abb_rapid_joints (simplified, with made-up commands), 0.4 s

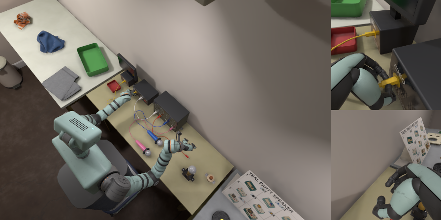R joints 35 13 8 121 40 -135 138, 532 -295 294, 66 30 -69, 26 -95 -17, 13, tips 14 21 90, 14 58 92, 5 36 63. L joints 26 14 5 76 7 -78 136, 590 373 31, 66 -18 -72, 2 -96 26, 3, tips 13 -27 91, 16 -46 92, 5 -38 52. Torso joints 303. Base. Camera 90 -443 1464, 36 32 -88, 73 -68 6
T_ROB_R: MoveAbsJ [35.0,12.6,7.7,120.5,39.5,-135.4,138.2], v10, fine, tool0;
T_ROB_R: g_MoveTo 13.3;
T_ROB_R: Set_thumb [14.2,21.0,90.5];
T_ROB_R: Set_index [14.1,57.7,91.9];
T_ROB_R: Set_middle [5.3,36.2,62.6];
T_ROB_L: MoveAbsJ [26.0,14.1,4.6,76.2,6.5,-78.2,136.3], v10, fine, tool0;
T_ROB_L: g_MoveTo 2.7;
T_ROB_L: Set_thumb [12.9,-26.5,90.6];
T_ROB_L: Set_index [15.7,-45.6,91.8];
T_ROB_L: Set_middle [5.4,-38.0,52.3];
Set_torso [302.9];
Set_base [0.0,0.0,0.0];

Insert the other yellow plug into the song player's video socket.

T_ROB_R: MoveAbsJ [35.0,12.5,7.8,120.9,39.6,-135.7,138.2], v10, fine, tool0;
T_ROB_R: g_MoveTo 13.8;
T_ROB_R: Set_thumb [13.4,20.6,90.3];
T_ROB_R: Set_index [14.1,58.3,92.4];
T_ROB_R: Set_middle [5.3,36.2,61.9];
T_ROB_L: MoveAbsJ [25.0,13.8,4.9,77.9,6.7,-78.8,136.0], v20, fine, tool0;
T_ROB_L: g_MoveTo 0.0;
T_ROB_L: Set_thumb [17.0,-45.9,78.7];
T_ROB_L: Set_index [20.0,-26.2,76.7];
T_ROB_L: Set_middle [5.5,-38.0,52.2];
Set_base [0.5,0.0,-0.1];
